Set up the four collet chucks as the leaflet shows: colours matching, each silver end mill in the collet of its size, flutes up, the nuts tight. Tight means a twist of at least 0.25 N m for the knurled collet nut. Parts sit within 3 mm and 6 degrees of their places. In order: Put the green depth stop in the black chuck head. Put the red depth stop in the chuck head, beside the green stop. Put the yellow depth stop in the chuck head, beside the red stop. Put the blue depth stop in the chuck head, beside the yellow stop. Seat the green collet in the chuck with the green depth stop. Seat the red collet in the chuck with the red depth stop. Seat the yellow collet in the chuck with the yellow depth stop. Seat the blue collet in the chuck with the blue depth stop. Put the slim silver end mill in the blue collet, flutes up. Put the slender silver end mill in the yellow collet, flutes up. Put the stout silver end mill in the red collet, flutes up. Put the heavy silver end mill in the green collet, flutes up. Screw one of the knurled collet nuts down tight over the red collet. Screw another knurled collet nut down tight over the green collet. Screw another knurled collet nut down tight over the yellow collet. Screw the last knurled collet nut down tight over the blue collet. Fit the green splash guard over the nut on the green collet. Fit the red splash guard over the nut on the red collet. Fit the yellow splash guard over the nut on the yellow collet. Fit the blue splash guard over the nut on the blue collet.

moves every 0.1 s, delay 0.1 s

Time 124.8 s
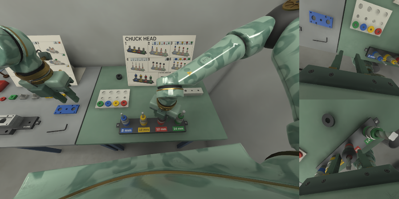C557 R517611298501600499593499462051e578523317 L424582305501600500600499505037e369539258

R500499499500446500500
R500499499500458499500
R501500500500480499500
R500501500
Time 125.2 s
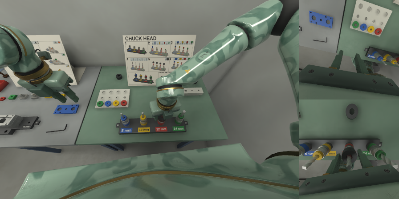C557 R517610298501600499596499528051e574515316 L424582305501600500600499505037e369539258

hold
hold
hold
R501499500500500500480
hold
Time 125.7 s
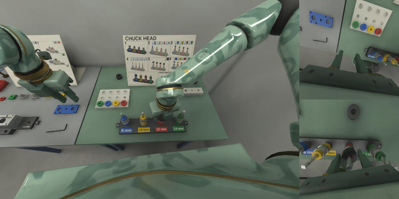C557 R517610298501600499596499529051e573515316 L424582305501600500600499505037e369539258

R500500500
hold
R500500500500512500500
R500500500500534500500
R500500500500549500500
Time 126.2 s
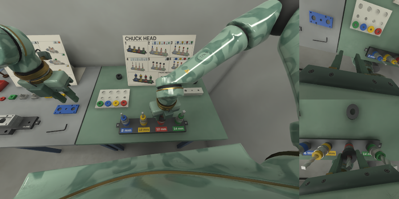C557 R517610298501600499597499523040e574515316 L424582305501600500600499505037e369539258

R500500500501553500500
R500500500501553500500
R500500500501553500500
R500499500500554501500
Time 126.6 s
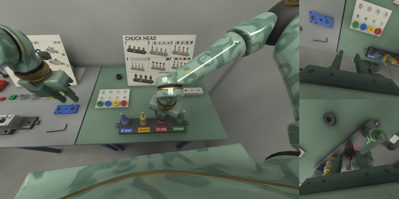C557 R518610298501600499586499449040e577522317 L424582305501600500600499505037e369539258

R500499500500554501500
R499499500501554501500
R499499500501554500500
R499499500501553500500
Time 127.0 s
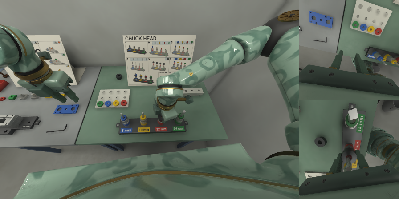C557 R518610298501600499523499403040e581529317 L424582305501600500600499505037e369539258

R499499500501554500500
R499499500501554501500
R500499500501554501500
R500499500501554500500
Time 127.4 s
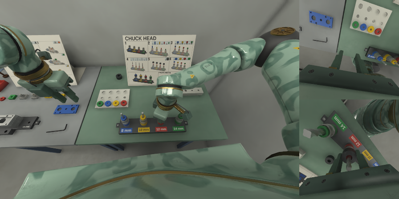C557 R518610298501600499446500416040e584537316 L424582305501600500600499505037e369539258

R500499500501554500500
R500499500501554500500
R500499500500554500500
R500499500500554500500
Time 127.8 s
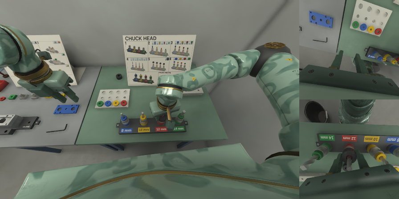C557 R518611298501600499402501481040e586545315 L424582305501600500600499505037e369539258

R500499500500553500500
R500499500500549500500
R500499500500538500500
R500499500500531500500
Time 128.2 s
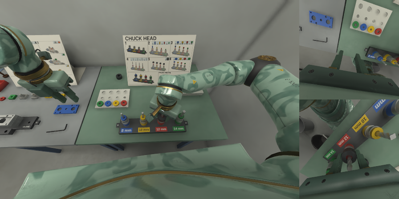C557 R517611298501600499417501556040e587553312 L424582305501600500600499505037e369539258

R501499500500530500500
R501499500500524500500
R500499500500513500500
hold
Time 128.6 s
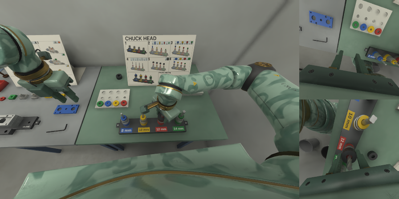C557 R517611298501600499445501583041e588557311 L424582305501600500600499505037e369539258

hold
hold
R500499500500502500517
hold
hold
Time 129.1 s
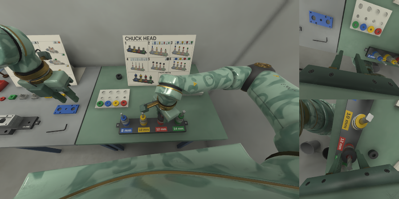C557 R517611298500600500447501585046e588558311 L424582305501600500600499505037e369539258

hold
R500493499
R500481499
R500471499
